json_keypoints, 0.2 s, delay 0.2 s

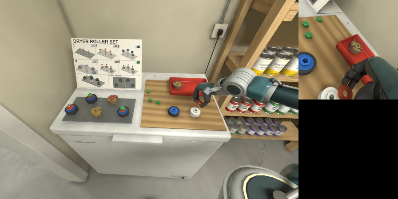R 390 -443 101, 0 0 -100, 99 -14 0, 27, tips 15 24 124, 24 66 125, 7 66 125, -10 43 56, -22 41 51. Base. Head -26 46. Camera 123 -42 552, 62 -31 -72, -45 -90 0
{"arm": {"points": [389.4, -443.0, 221.0, 366.5, -439.3, 101.0, 412.7, -445.8, 101.0], "thumb": [14.8, 24.5, 124.0], "index": [24.0, 65.8, 125.1], "middle": [6.7, 66.4, 124.7], "ring": [-10.2, 42.9, 56.4], "little": [-21.8, 41.4, 51.0]}, "base": [0.0, 0.0, 0.000], "head": [-0.461, 0.801]}

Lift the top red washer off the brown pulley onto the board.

{"arm": {"points": [388.7, -438.2, 184.3, 373.3, -435.6, 64.3, 404.3, -440.0, 64.3], "thumb": [14.8, 31.8, 122.4], "index": [23.7, 63.7, 124.5], "middle": [6.4, 60.7, 123.1], "ring": [-10.6, 42.3, 56.1], "little": [-21.3, 41.1, 51.2]}, "base": [-0.2, -0.1, 0.000]}
